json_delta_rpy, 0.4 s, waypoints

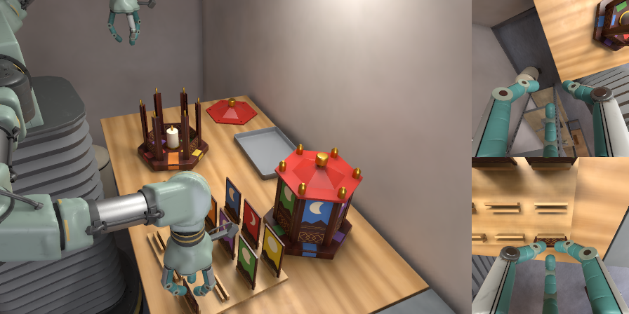R 242 -615 73, 0 0 -100, -56 -83 0, 17, tips 0 -16 147, 14 8 147, -15 8 147. L 450 220 283, 0 0 -100, 0 -100 0, 43, tips 0 30 147, 25 -15 147, -25 -15 147. Base. Camera 60 -1008 713, 46 66 -60, 83 -55 4

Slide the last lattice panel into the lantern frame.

{"right": {"position": {"x": 0.1, "y": -0.2, "z": -25.8}, "rotation": {"roll": 0.0, "pitch": -0.1, "yaw": 0.0}, "grip": 0.03, "thumb": {"thumb_x": 0.0, "thumb_y": 7.8, "thumb_z": 0.1}, "index": {"index_x": -7.2, "index_y": -4.2, "index_z": 0.2}, "middle": {"middle_x": 5.7, "middle_y": -4.0, "middle_z": 0.1}}, "left": {"position": {"x": -0.1, "y": 0.1, "z": 0.1}, "index": {"index_x": 0.2, "index_y": -0.3, "index_z": 0.1}, "middle": {"middle_x": -0.3, "middle_y": -0.2, "middle_z": 0.1}}}
